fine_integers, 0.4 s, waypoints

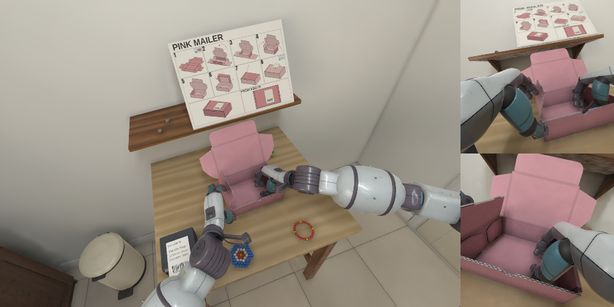R 755 -97 804, 12 36 -93, 99 -2 12, 24, tips 24 39 152, 30 83 154, 6 82 152. L 702 66 879, 46 -41 -78, -88 -9 -47, 80, tips 21 -8 153, 30 -108 155, 6 -108 154. Base. Camera 293 122 1551, 68 -16 -71, -33 -94 -11
75469,-9734,80389,-20694,-20660,-5103,2368,2377,3867,15157,2973,8333,15427,639,8217,15230,70245,6579,87919,-20438,20930,-10133,7956,2112,-818,15322,2988,-10810,15462,570,-10817,15442,0,0,0

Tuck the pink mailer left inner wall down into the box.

75162,-9634,78186,-20761,-20570,-5250,2953,2179,3274,15258,2968,8315,15432,625,8384,15441,72239,4401,86919,-18398,21755,-9340,7939,2136,-864,15319,2961,-10801,15468,574,-10757,15418,7,-20,-12
